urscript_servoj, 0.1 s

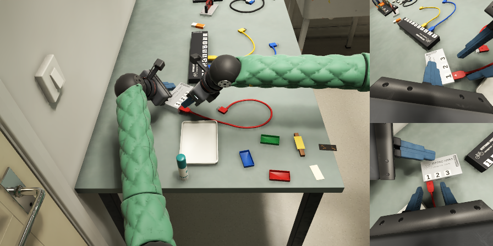R joints 55 41 -66 92 -136 55 -148, 941 -194 865, 60 22 -77, 34 -94 0, 44. L joints 50 -3 -31 54 62 -60 97, 1022 -177 877, 27 -77 -58, -91 -1 -41, 0. Torso joints 740. Camera 283 227 1580, 59 -35 -73, -59 -80 -9
servoj([0.9565, 0.7101, -1.1553, 1.6034, -2.3770, 0.9584, -2.5786]) # right
rq_move(152) # right
servoj([0.8688, -0.0485, -0.5417, 0.9338, 1.0886, -1.0526, 1.6953]) # left
rq_move(255) # left
set_torso([0.740])

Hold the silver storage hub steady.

servoj([0.9538, 0.7069, -1.1577, 1.5991, -2.3874, 0.9500, -2.5797]) # right
servoj([0.8661, -0.0515, -0.5372, 0.9270, 1.0861, -1.0392, 1.6995]) # left
